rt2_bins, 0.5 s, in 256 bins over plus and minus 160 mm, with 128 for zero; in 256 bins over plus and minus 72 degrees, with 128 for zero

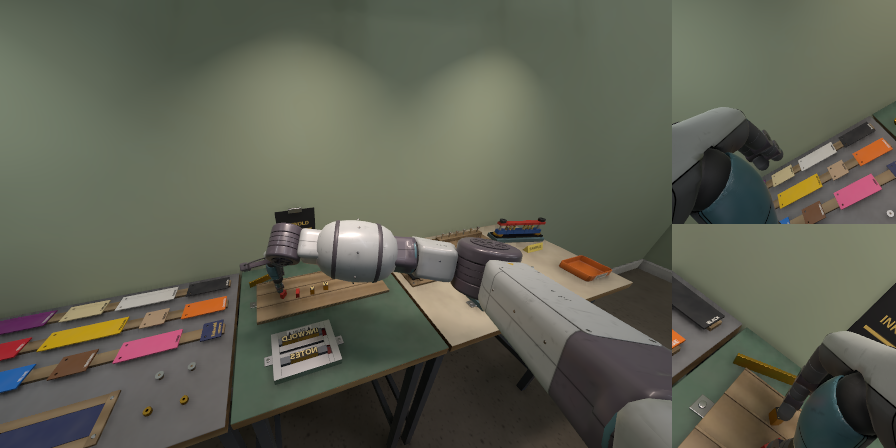R 788 -49 77, 2 0 -100, 100 5 2, 11, tips 21 36 154, 23 80 155, 9 54 93. L 560 378 477, 0 0 -100, -100 0 0, 119, tips 22 14 152, 30 -130 154, 6 -130 154. Camera 211 -32 596, 82 -31 -48, -35 -94 0

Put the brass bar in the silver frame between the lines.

0 200 151 120 128 128 138 231 128 128 128 128 128 128 128 128 128 128 128 128 128 128 128 0 128 128 128 128 128 128 128 128 128
